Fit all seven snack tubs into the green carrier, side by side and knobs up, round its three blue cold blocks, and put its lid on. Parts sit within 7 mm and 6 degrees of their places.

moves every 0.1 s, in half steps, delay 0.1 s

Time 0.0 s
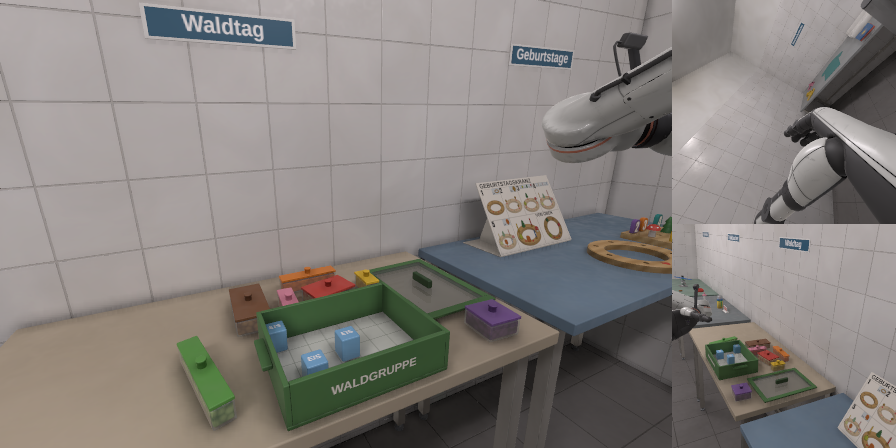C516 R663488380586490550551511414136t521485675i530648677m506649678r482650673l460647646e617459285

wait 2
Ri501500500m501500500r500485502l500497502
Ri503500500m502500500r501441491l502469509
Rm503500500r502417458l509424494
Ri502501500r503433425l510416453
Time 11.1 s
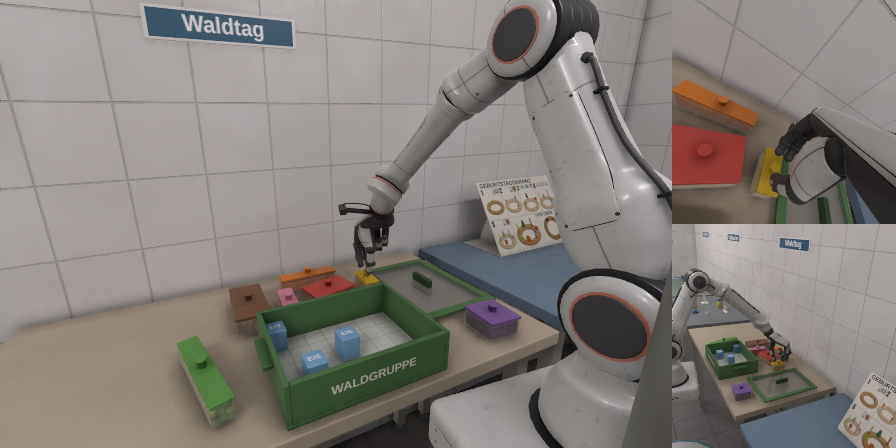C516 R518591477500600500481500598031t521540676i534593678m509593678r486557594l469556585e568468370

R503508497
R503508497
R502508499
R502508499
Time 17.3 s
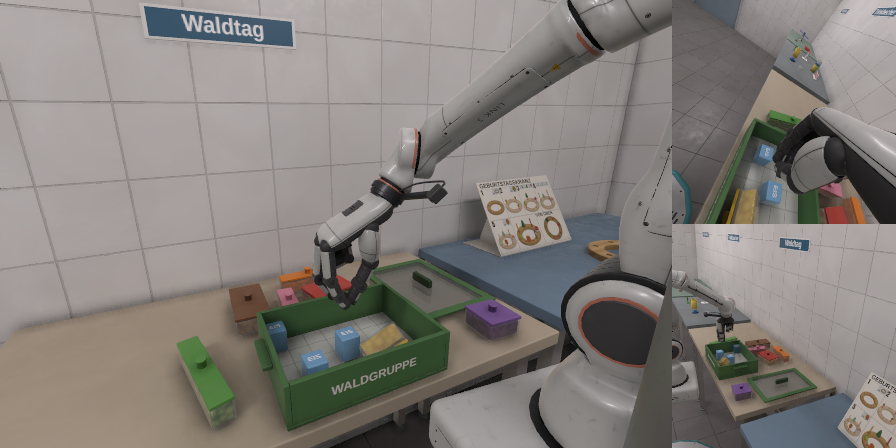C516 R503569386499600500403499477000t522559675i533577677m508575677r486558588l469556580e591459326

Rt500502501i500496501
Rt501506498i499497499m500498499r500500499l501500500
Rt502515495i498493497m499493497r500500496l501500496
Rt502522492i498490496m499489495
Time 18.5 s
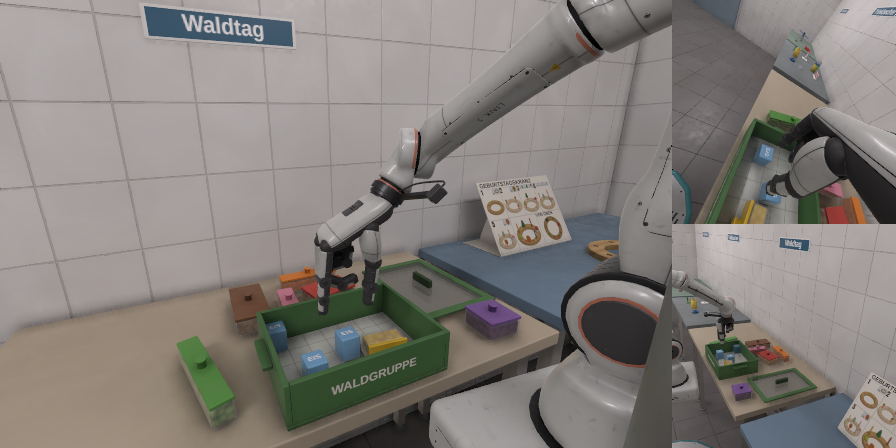C516 R503569386499600500403499477068t520507680i528635681m507557620r486557590l470556581e591459326

Rt501484496r500500503l500500503
Rm501502496
Rl500500502
R504498500t500510501i499495501r500500501
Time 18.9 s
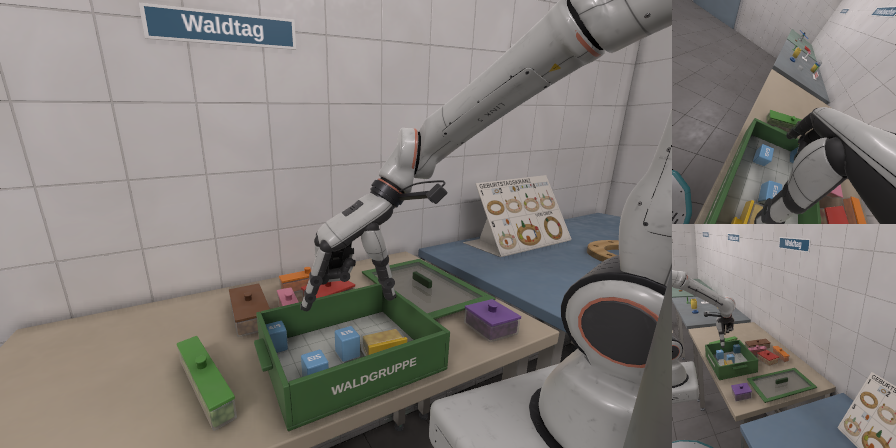C516 R503569386499600500403499477099t521484675i522648677m509562606r486557593l470556584e591459326

R507500501t500516501i499489501
R512500502500498500500t500515501i500488501
R512500504t500512500i500491499
R512500504503498501500t500513500i500491499
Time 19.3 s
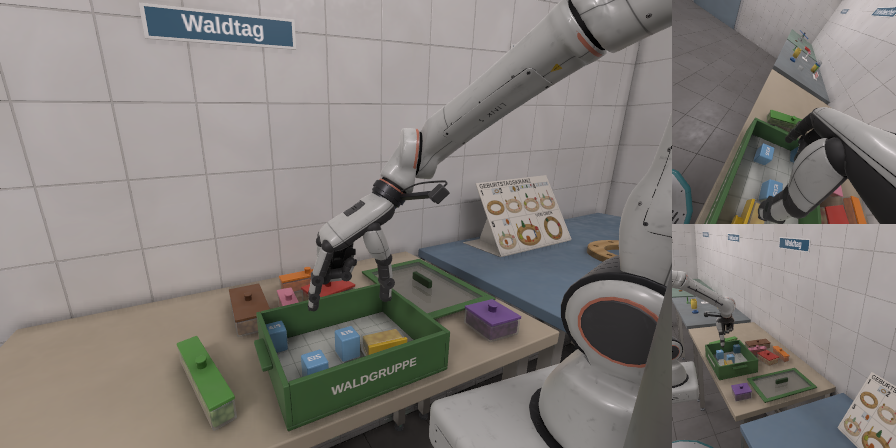C516 R505569387499600500403499477076t521501677i521634678m509562606r486557594l469556584e592459326

R513500501t500513500i500489500
R515500500t500512500i500487500
R517502504500498500500t500510500i500487500
R519504505502496499500t500509500i500488500
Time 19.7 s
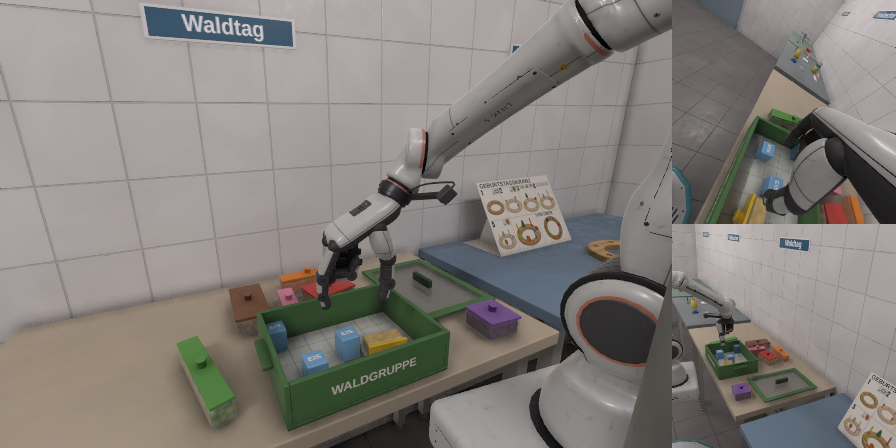C516 R507569387498600501403499476052t521517677i521619678m509562606r486557594l469556584e592460324

R524506505t500509500i500488500
R526506504502498499500t500509500i500488500
R526508506502498499500t500509500i500488500
R526508506502496499500t500510500i500488500
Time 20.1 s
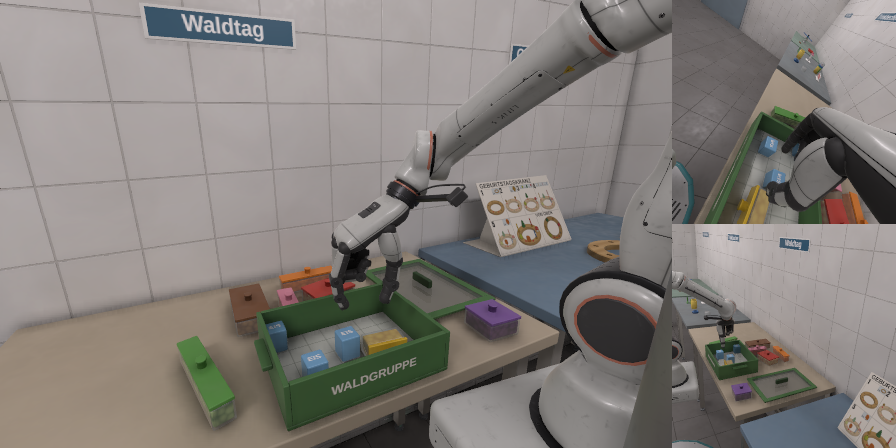C516 R512570388498600503404499474033t521528677i521603678m509562606r486557594l469556584e592460323

R524510505502496499500t500510500i500495500
R524512505t500504500i500495500
R521518504502498499500t500504500
R519524505t500502499i500496499m500500499
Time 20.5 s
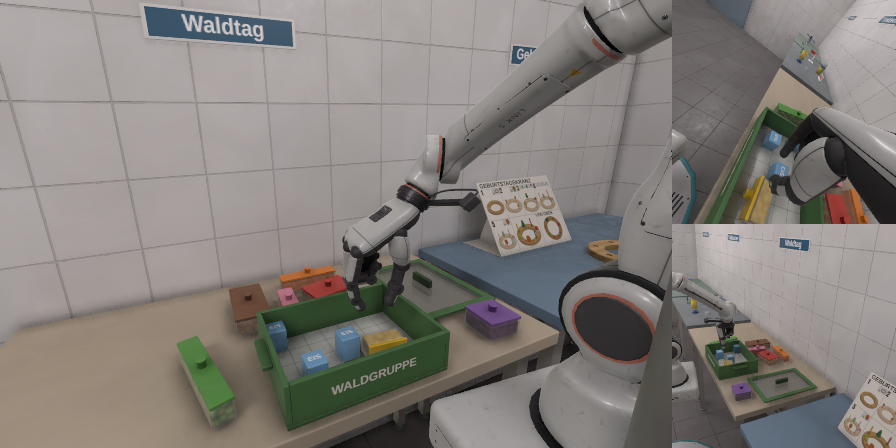C516 R517573390498600504404499472019t521538677i522595678m509562606r486557594l469556584e592460323

R519526505502496499500t501509498i501490498m500500497r500501497l501500498
R519524505t500501500i500498500m500501500r500501500l501500500
R520524502t500505499i500495499m500500499r500500498l500500499
R519524503502498499500t499497501i499505501m500500502r500500502l500500501
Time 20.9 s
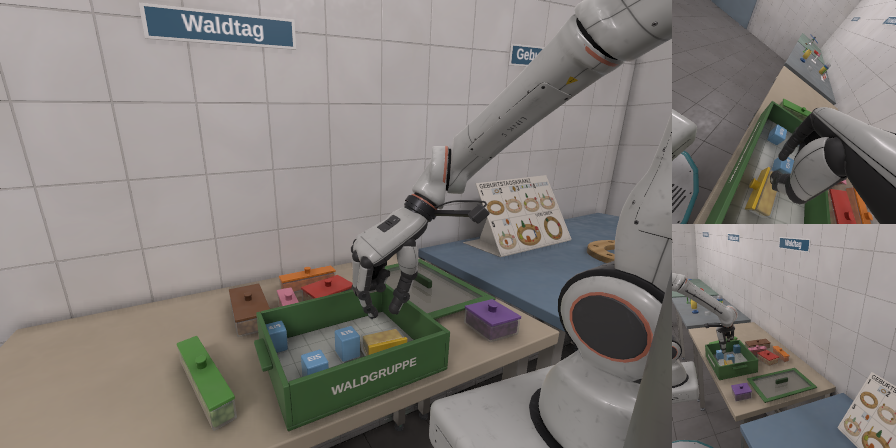C516 R521579391498600505405500470011t522543676i522589677m509562604r486557593l470556584e590459325

R512524504r500500501
R507522501i499504501
R506524500500500500500
R506524500
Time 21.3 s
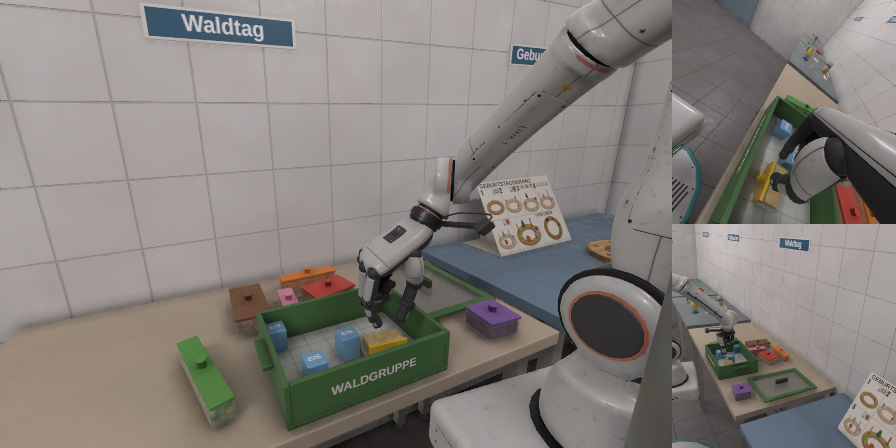C516 R523584391498600505405500469015t521541677i522592678m509562606r486557594l470556584e588459328

R505524502
R504522500
R504520500
R504514500501498502500
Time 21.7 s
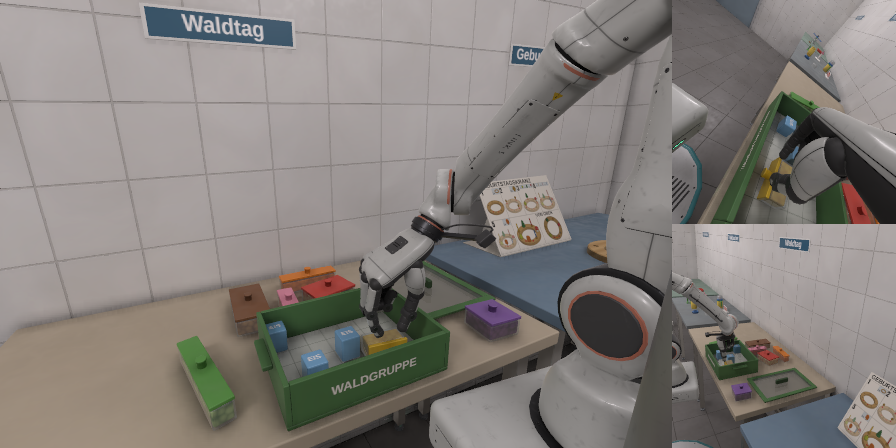C516 R524589391498600505405500469015t521541677i522592678m509562606r486557594l470556584e586459332

R502512499
R502510499
R502508499
R502508499
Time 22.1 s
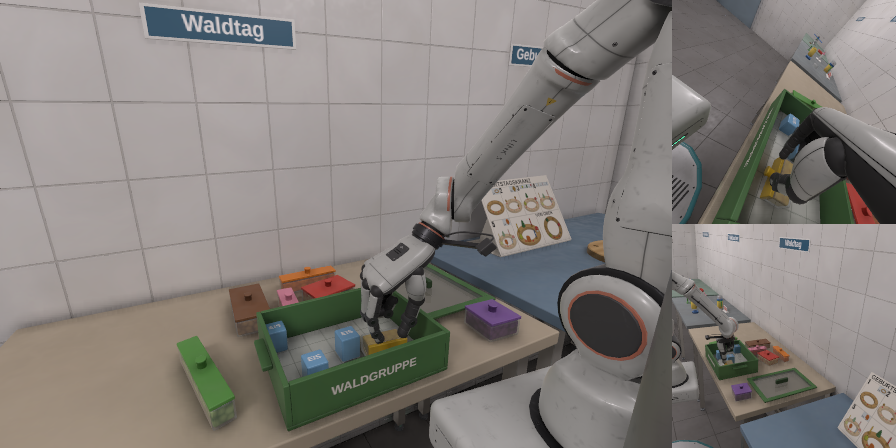C516 R524592391498600505405500468015t521541677i522592678m509562606r486557594l470556584e586459334

R500508500
R500508500
hold
Rm499500500
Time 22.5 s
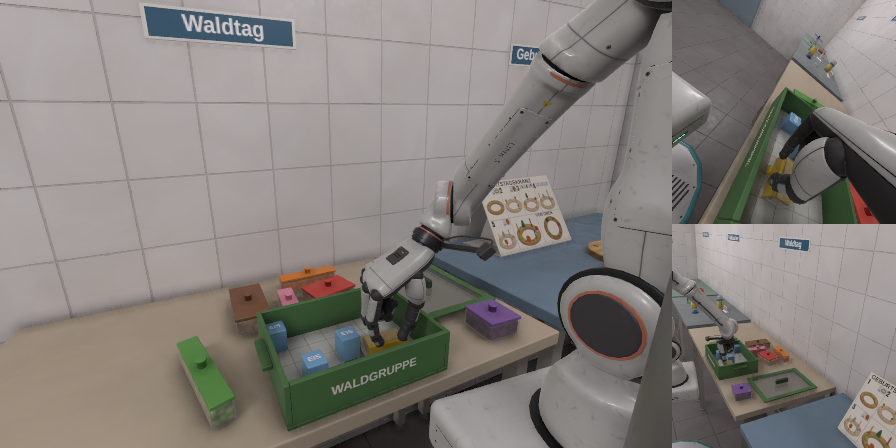C516 R524594391498600505405500468015t521541677i522592678m509562606r486557594l470556584e585459335

hold
Ri501500500
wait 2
R501500502
hold
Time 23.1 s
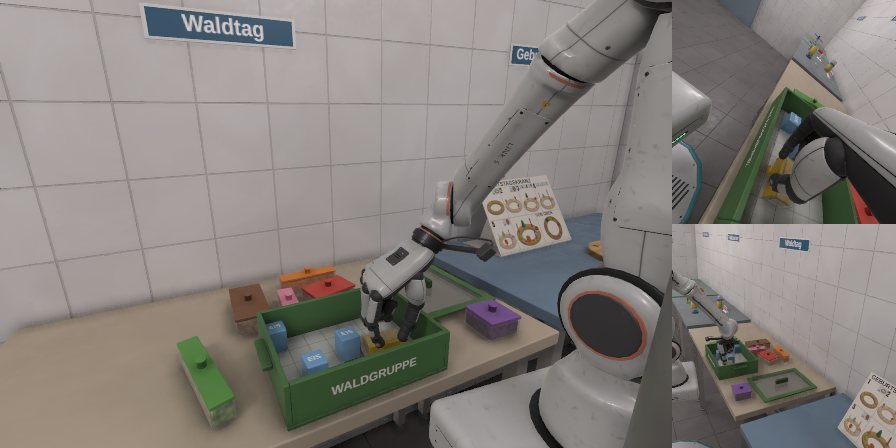C516 R524594392498600505405500468015t521541677i523592678m508562606r486557594l470556584e585459335

hold
hold
R502510499t500502500i500498500
R502520499t501507498i501494498m499500497r500500498l500500499
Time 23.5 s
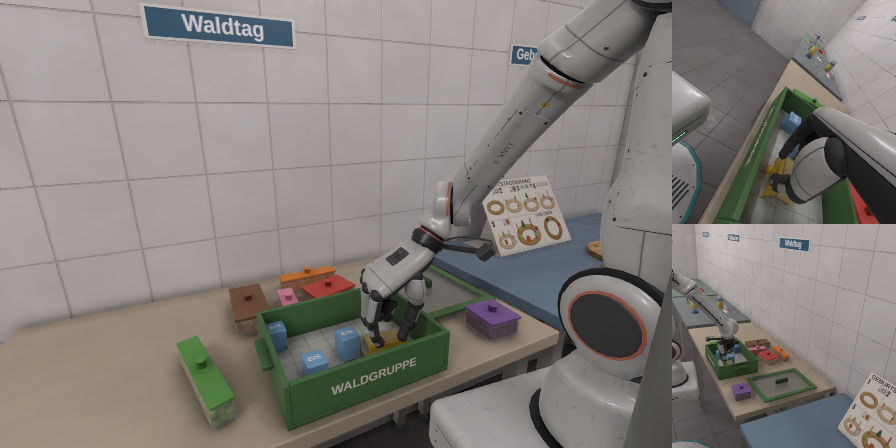C516 R524595392498600505405500468014t521541677i523591678m508562606r486557594l470556584e585459336

R503528497t500503499i500498499m499500499r499500500l500499500
R503530497502502499500t500499500i500501500m499500501r500500501
R504528498l501500501
R502520499i500502501
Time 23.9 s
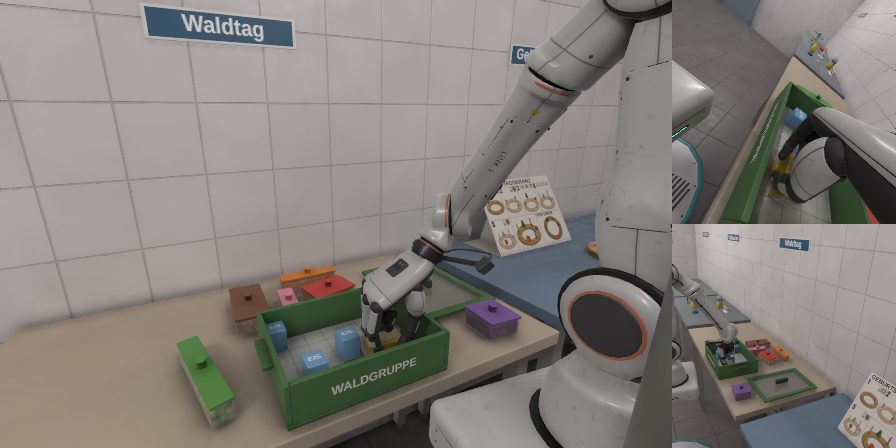C516 R524601391498600506405500469011t521543676i524589678m507562606r486557594l470555584e582459341

R502512499m499500500
Ri501501500
Rm499500500
Ri501501500m499500500
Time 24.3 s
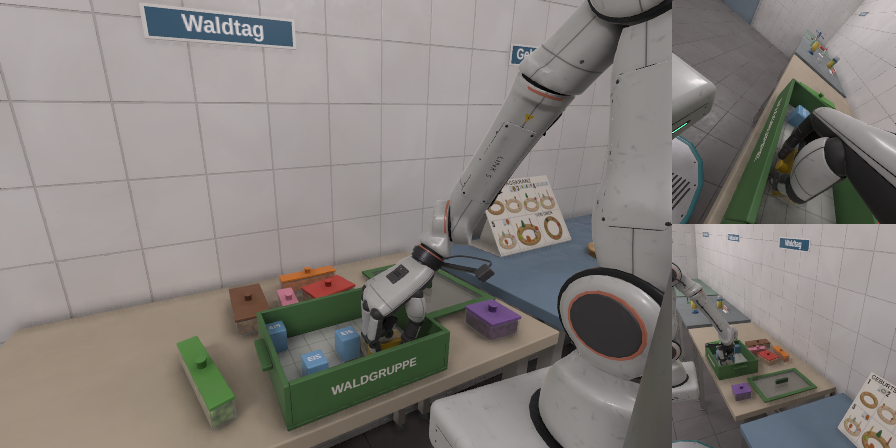C516 R525603391498600506405500469012t521542676i525590678m506562606r486557594l470556585e582459343

Rt500502500i499500500
Rt500504500i500499500
Ri500498500
Rt500503500
Rt500503500i501498500m499500500
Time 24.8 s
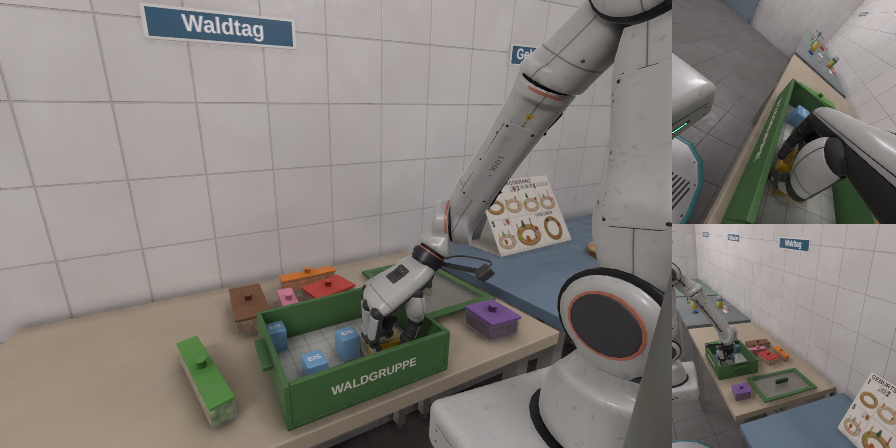C516 R525603391498600506405500469008t522546676i525589678m506562606r486557594l470556585e582459343

Ri501497500
Rt500498500m499500500
Ri499497500
Rt500502500i498499500m501500499r500500499l500500499
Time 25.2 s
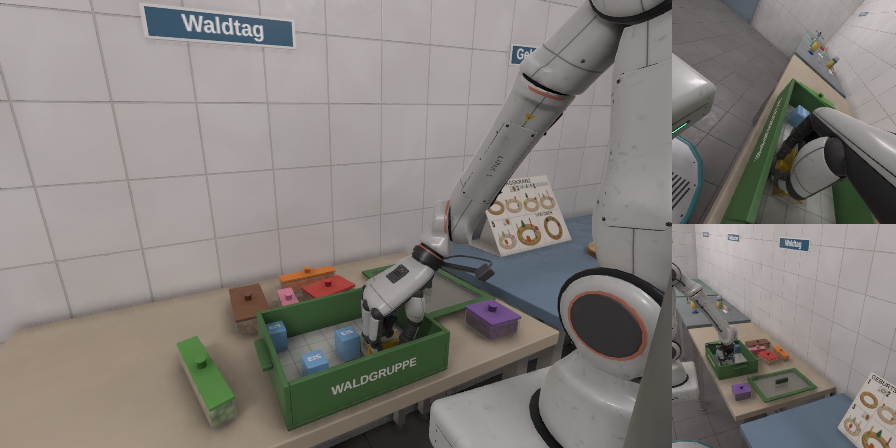C516 R525603391498600506405500469007t521546676i526586678m505562606r486557594l470556585e582459343

Rt500504499i498499499m502500496r500500496l500500497
Rt500505499i498499499m502499495l500500496
Ri499498499m501500495r500500496l501500496
Rm501500496r500501496l500501497
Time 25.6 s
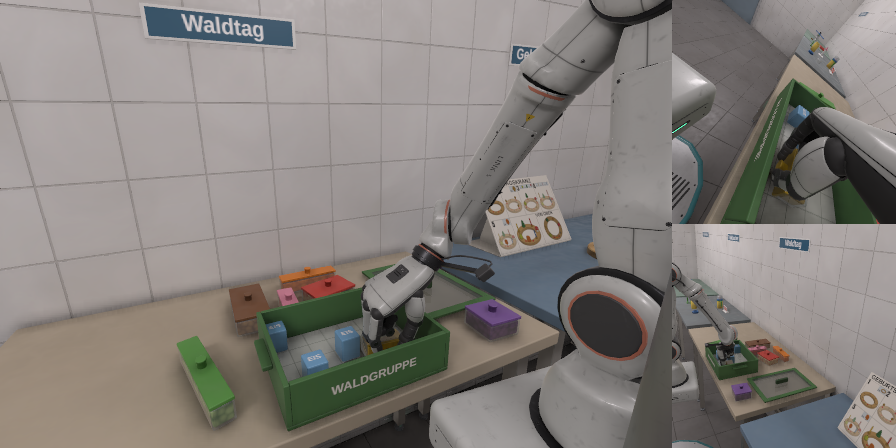C516 R525603391498600506405500469005t521548676i524586678m507562601r486557590l470556581e582459343

Rt500502500i499497499m501501497
Rl500501499
Rr500501499
hold
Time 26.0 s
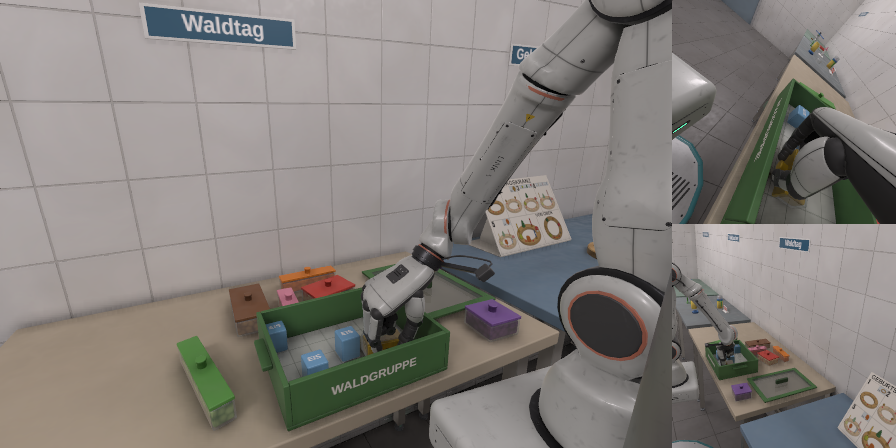C516 R525603391498600506405500469005t521548676i523586678m508563598r486558587l470557579e582459343

hold
R499492503496500500500
R499486507490500498500
R498482512488500496500
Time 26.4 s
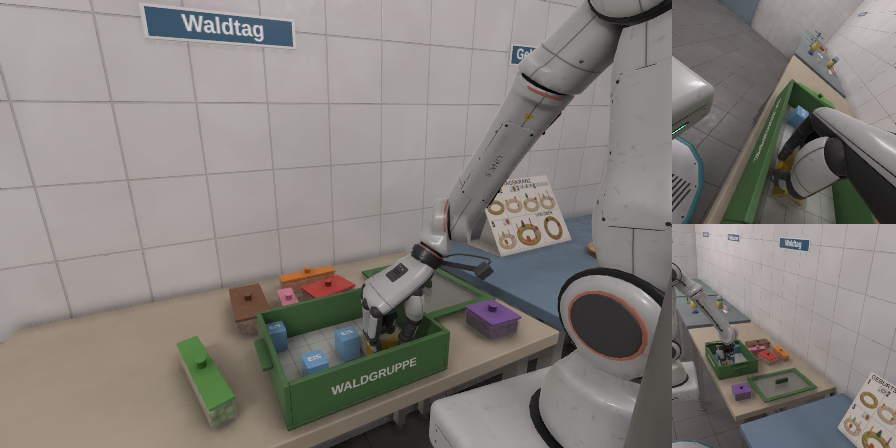C516 R524601392499600503405500469005t521548676i523586677m508563598r486559587l470557579e581459344

R497480514488500496500
R497480514487500495500
R497482514485500495500
R495482515485500495500t499503499m501500499l500500499
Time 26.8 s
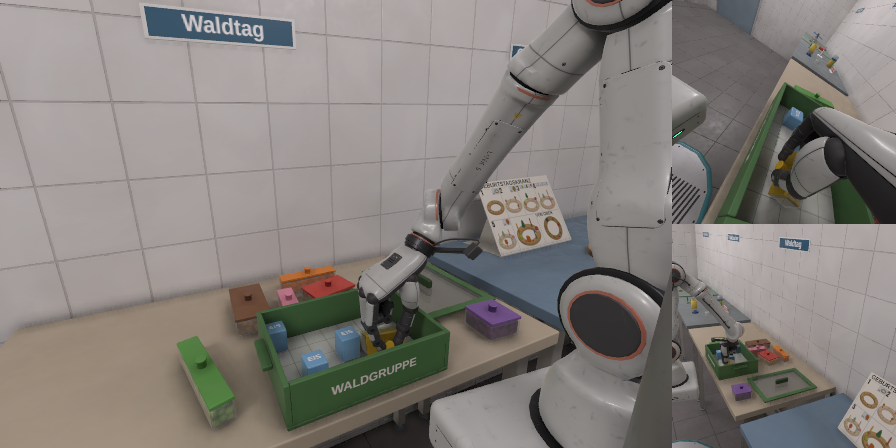C516 R524597394502600493405500469005t521548676i523586677m508563598r486559587l470557579e580460348

R496484517487500495500
R494484518488500496500
R495486519486500497500
R495486519485500495500
